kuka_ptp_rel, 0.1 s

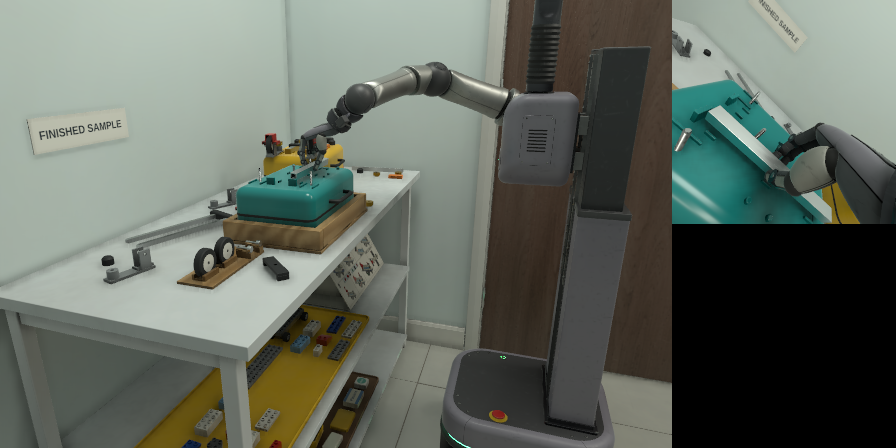R joints 114 -12 70 64 -102 -65 88, 565 216 916, 14 10 -99, 99 -5 13, 11, tips 12 26 105, 20 49 106, 5 50 106, -8 36 47. Torso joints 636. Base. Camera 83 1321 1153, 34 -89 -31, -94 -35 -1

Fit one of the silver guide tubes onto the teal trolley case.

PTP_REL {A1 0.13, A2 0.00, A3 -0.63, A4 0.95, A5 -1.09, A6 0.25, A7 1.84}
GRIP(0.0)
